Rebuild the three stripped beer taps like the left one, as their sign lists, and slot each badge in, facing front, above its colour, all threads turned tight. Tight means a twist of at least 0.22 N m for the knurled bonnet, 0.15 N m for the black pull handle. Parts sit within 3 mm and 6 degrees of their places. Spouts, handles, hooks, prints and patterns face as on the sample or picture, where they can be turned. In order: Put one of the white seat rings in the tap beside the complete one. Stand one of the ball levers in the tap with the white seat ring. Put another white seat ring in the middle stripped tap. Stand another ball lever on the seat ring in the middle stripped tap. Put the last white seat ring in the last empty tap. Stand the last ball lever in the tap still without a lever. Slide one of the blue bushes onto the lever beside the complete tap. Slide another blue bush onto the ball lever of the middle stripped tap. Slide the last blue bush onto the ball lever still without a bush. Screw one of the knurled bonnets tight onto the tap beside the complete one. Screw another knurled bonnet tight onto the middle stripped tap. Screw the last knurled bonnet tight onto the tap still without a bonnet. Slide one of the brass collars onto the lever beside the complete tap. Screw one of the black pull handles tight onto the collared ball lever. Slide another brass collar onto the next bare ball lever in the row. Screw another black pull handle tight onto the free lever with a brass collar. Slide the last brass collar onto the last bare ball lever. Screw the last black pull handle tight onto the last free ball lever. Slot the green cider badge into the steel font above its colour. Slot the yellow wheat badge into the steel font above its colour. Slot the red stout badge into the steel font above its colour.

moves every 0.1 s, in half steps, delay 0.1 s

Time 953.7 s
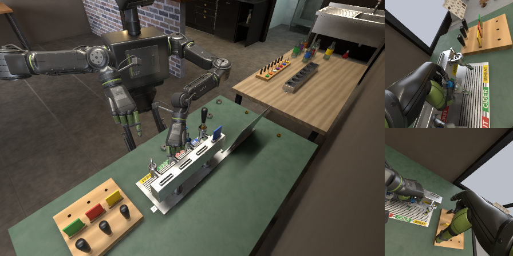C543 R451613372500600500556500417071t515488623i515605624m506543574r491540566l478539559e361571395 L485659380498600495514505599006t518468607i519440608m507455563r489458556l478458551e538605465

Lt500501500i500499500
Lt500503500i501497500
Lt500506500i500495500
Lt499507501i499493499m500501505r500500503l500501504
Lt499503500m500502507r500501504l500501503
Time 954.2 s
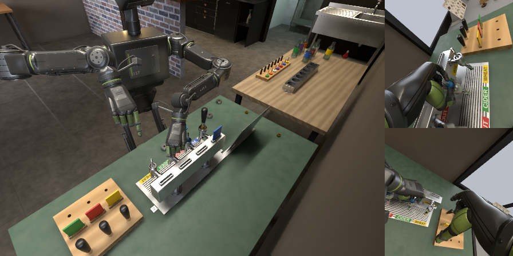C543 R451613372500600500556500417071t515488623i515605624m506543574r491540566l478539559e361571395 L485659380498600495514505599011t518472607i519437608m507455563r489458556l478458551e538605465

Li499498500m500501507r500502507l501502506
Lm500500506l501501503
Lt500499499r500499503l500500503
L502492503r500500502l500500502
L501474504m500500501
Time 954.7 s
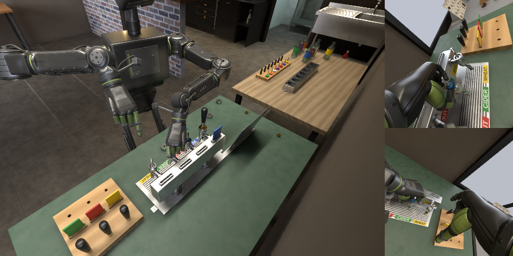C543 R451613372500600500556500417071t515488623i515605624m506543574r491540566l478539559e361571395 L485659380498600495514505599015t517475607i518432608m507457573r490459564l478460557e538605465

L500454503
L501442504500498500500r500500501l501500501
L505434509
L520434522500494500500
L537438537500490500500e530464532
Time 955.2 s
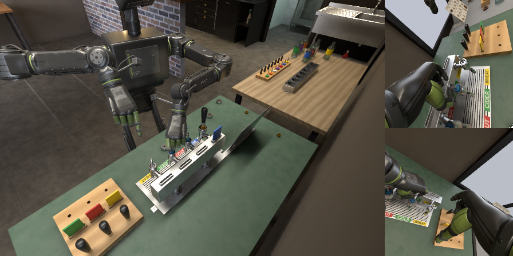C543 R451613372500600500556500417071t515488623i515605624m506543574r491540566l478539559e361571395 L485647380498600495513505599015t517474606i518432608m507457574r490459565l479461559e539599465

L548442549502482499500e535462541
L554446552503472500500e529460541
Re504502502 L557450560506468501500
L559442563504468499500
L565442566504468499500
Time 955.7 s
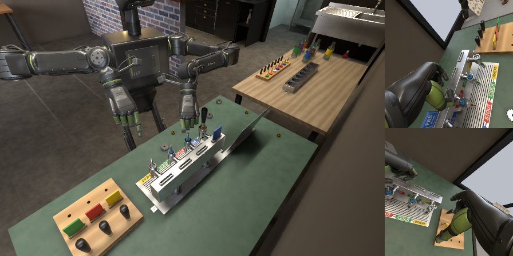C543 R451613372500600501556500417071t515488623i515605624m506543574r491540566l478539559e360571395 L498632392499600496493503600015t517474606i518432608m507457574r490459566l479461559e548588476

R502502506t500510502i500491502 L566448565504470499500
R509512518500498500500t501516501i500483499 L562452560503474500500
R517524535t500514499i500485497 L556456555503478500500
R525540551500496500500t500510494i500488489 L545462548504482499500
R532552564t500510488i501488484 L535470538503486500500
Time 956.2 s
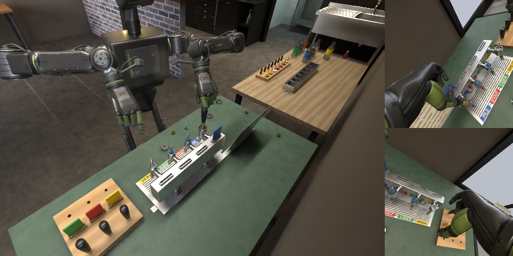C543 R453615376500600501557500418049t515502624i515589623m506543574r491540566l478539559e362570395 L515618409500600499467501594015t517474606i518432608m507457574r490459566l479461559e555582492

R536558571500496500500t501511484i501489487 L525480526502490499500
R536560576500494500500t501511488i501490494 L516486518502492499500
R536562576501494502500t500508495i499502500e569502484 L507492509
R535560574500496500500t500503498i500499499m500500499e576502486
R536560576500496500500t501504499i501496499m500500501
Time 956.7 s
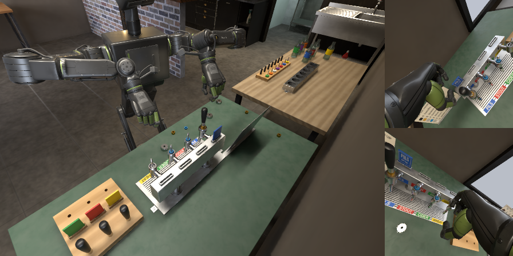C543 R463632394500600500561501421025t516519607i516574608m506543574r491540566l478539559e376571390 L521613415500600500459500591015t517474606i518432608m507457574r490459566l479461559e557580497

R536560576500494500500m500500501
R538560574502494499500
R535560574502496499500t500502500
R535560574500496500500t500499500
R535560574500496500500t499500499i500497499m500500499
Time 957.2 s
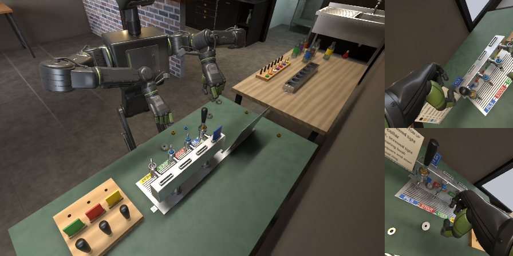C543 R474649415500600501564501424019t517523606i517570607m506543575r491540566l478539559e401577388 L521613415500600500459500591015t517474606i518432608m507457574r490459566l479461559e557580497

R537560573500494500500t500501500i499500500
R537558573t500502500i500499500
R535558574502496499500i500502501
R535558574502494499500
R533556568
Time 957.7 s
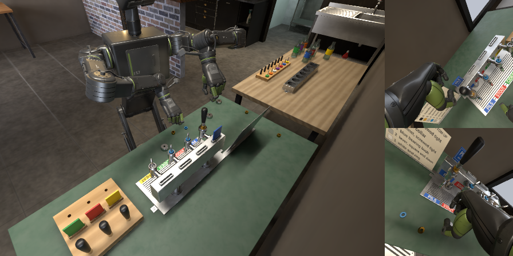C543 R486667437499600501568501427017t517524606i517569608m506543574r491540566l478539559e432593397 L522613415500600500459500591015t517474606i518432608m507457574r490459566l479461559e557580497

R530550561499496498500e552574538
R525542554499496498500e531590529
R521538547e518594529
R518528536502498499500e509574524
R513522530e503560520
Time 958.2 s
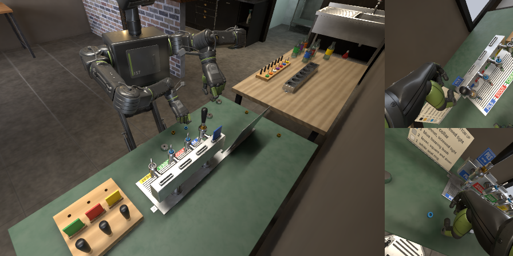C543 R494679451499600500570500429017t517524606i517570608m506543574r491540566l478539559e440611404 L522613415500600500459500591015t517474606i518432608m507457574r490459566l479461559e557580497

R509516521499498498500e502542516
R504510515499498498500e500526510
Re498514504
hold
hold
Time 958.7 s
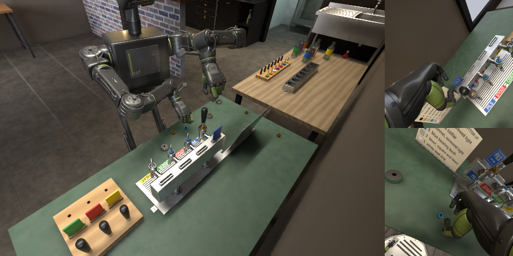C543 R496684456500600500572500430017t517524606i517570608m506543574r491540566l478539559e441621408 L522613415500600500459500591015t517474606i518432608m507457574r490459566l479461559e557580497

hold
L496498501
R496498498 L494498499
L493498498
hold
hold
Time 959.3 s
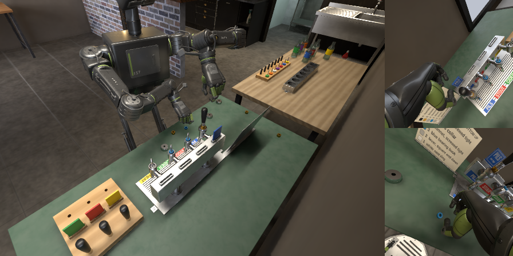C543 R496684456500600500572500430017t517524606i517570608m506543574r491540566l478539559e441621408 L521613415500600500459500591015t517474606i518432608m507457574r490459566l479461559e557580497

hold
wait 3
R499516498e490526503
R502532499e482546506
R502540499e479552509
R502540499e477552510
